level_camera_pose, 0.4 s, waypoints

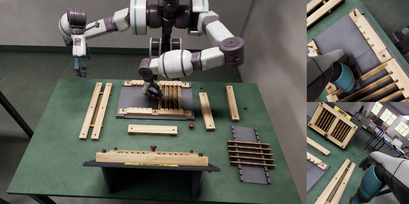R -377 776 921, 0 100 0, -3 0 -100, 119, tips 21 -14 152, 30 130 154, 6 130 155. L 34 1013 914, 70 72 -3, 72 -70 -1, 4, tips 21 -46 153, 33 -69 155, 8 -70 154. Base. Camera 1055, 0 76 65, 100 0 0
R406694480500600500497500400119t500500500i500500500m500500500 L508753478570572497572430499004t500500500i500500500m500500500 B500500500

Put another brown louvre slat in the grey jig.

L508753479570572497572430499006t500500499i500499500m500499500
